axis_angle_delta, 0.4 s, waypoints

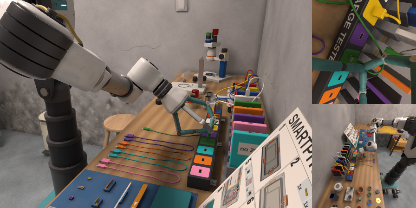R 630 -105 59, 77 3 -64, 64 -8 76, 0, tips 0 -5 163, 6 1 168, -8 2 167. Base. Camera 611 -766 409, -23 90 -36, 97 25 -1

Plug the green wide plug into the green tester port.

position: -0.5 0.0 -0.2; rotation: 0.86 0.47 0.19 0.3; thumb: 0.0 0.4 -0.2; index: -1.3 -0.5 -0.8; middle: 1.3 -0.5 -0.7
base: 0.0 0.0 0.0
